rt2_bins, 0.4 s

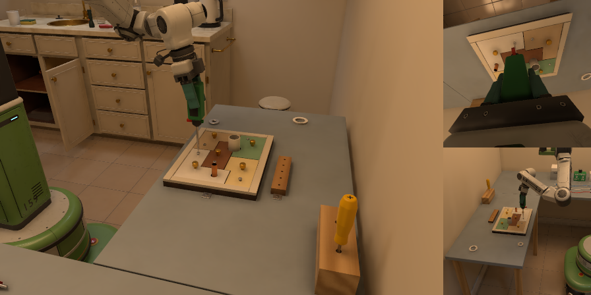R 605 96 204, 26 0 -96, 1 100 0, 46. Base. Camera 918 -781 560, -23 84 -48, 96 26 0

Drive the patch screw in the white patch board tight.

0 128 128 118 128 128 128 156 128 128 128
